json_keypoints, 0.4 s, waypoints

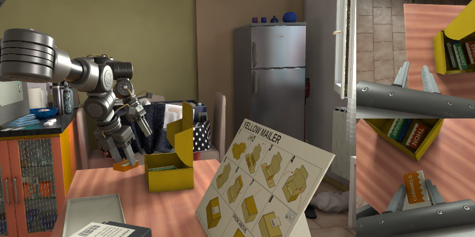R 520 -198 134, 26 35 -90, 79 -61 -1, 46. L 592 204 142, 46 -9 -88, -19 -98 0, 30. Base. Camera 600 -1280 420, 8 99 -15, 100 -9 -4
{"right": {"points": [488.7, -240.4, 242.2, 493.8, -178.4, 134.4, 546.3, -218.6, 134.0]}, "left": {"points": [536.8, 214.9, 248.4, 587.1, 179.5, 142.3, 596.7, 228.9, 142.3]}, "base": [0.0, 0.0, 0.000]}

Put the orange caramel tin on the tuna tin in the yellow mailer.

{"right": {"points": [541.1, -145.8, 239.0, 576.0, -96.3, 131.0, 601.7, -152.0, 131.2]}, "left": {"points": [537.3, 215.6, 249.2, 587.6, 180.2, 143.2, 597.2, 229.5, 143.1]}}
